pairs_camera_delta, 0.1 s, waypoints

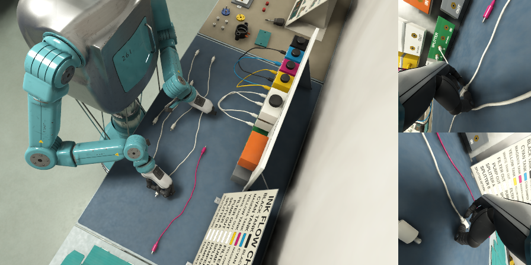R -147 220 1096, -21 70 68, 90 41 -14, 11, tips 17 28 106, 18 66 108, 6 43 74. L 23 -95 1257, 10 9 99, -92 -38 13, 10, tips 18 -29 106, 17 -65 108, 6 -43 74. Base. Camera 1088, 6 -43 -90

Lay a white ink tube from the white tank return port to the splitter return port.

R: position x=+0 y=+0 z=+1 rotation rx=+0.0 ry=-0.6 rz=-0.5 grip=+1 thumb thumb_x=+0 thumb_y=+0 thumb_z=-1 index index_x=+0 index_y=+0 index_z=+0 middle middle_x=+0 middle_y=+1 middle_z=+1 | L: position x=+1 y=+0 z=+1 rotation rx=+0.3 ry=+0.1 rz=+0.3 grip=+1 thumb thumb_x=+0 thumb_y=+1 thumb_z=+0 index index_x=+0 index_y=-1 index_z=+0 middle middle_x=+0 middle_y=+0 middle_z=-1 | base forward=+0 left=+1 turn_left=+0.0
